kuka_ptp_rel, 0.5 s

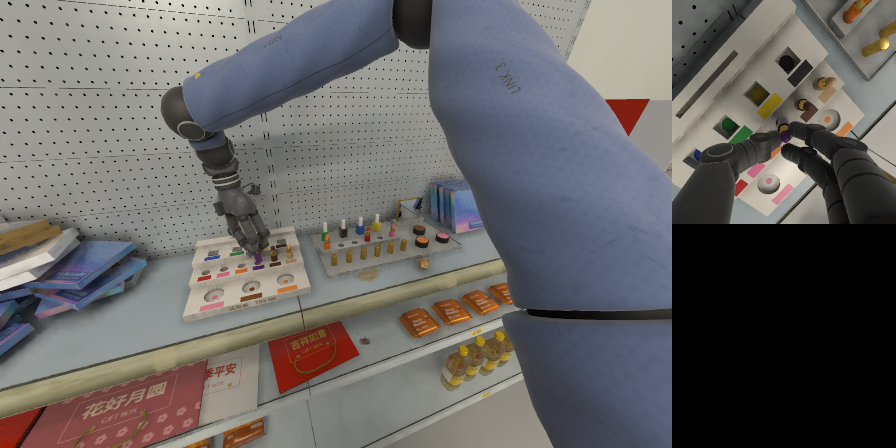R joints 134 8 -122 100 -68 41 -47, 707 31 100, -5 -13 -99, -76 -65 12, 2, tips 0 -14 176, 15 14 178, -15 7 175. Torso joints 527. Base. Head -18 28. Camera 143 -31 451, 84 -27 -47, -31 -95 0

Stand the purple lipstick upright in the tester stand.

PTP_REL {A1 -0.17, A2 2.60, A3 1.23, A4 1.23, A5 1.52, A6 -0.91, A7 0.82}
GRIP(0.0)
